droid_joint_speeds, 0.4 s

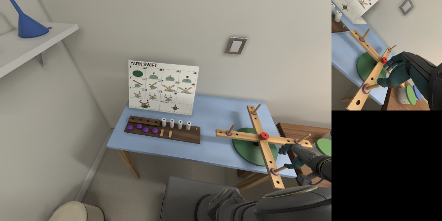R joints 48 -15 -20 134 46 51 -98, 269 -231 191, 11 -2 -99, 99 2 11, 33, tips 12 17 104, 18 62 105, 3 62 106. Torso joints 514. Base. Camera 14 171 682, 64 11 -76, 17 -99 0

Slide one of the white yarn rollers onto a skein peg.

[-0.38, 0.10, 0.43, -0.11, 0.06, -0.18, 0.30, 0.59, 0.000, 0.000, 0.000, 0.000, -0.002, 0.001, 0.000, 0.000, 0.000, 0.000, 0.000, 0.000, 0.000]
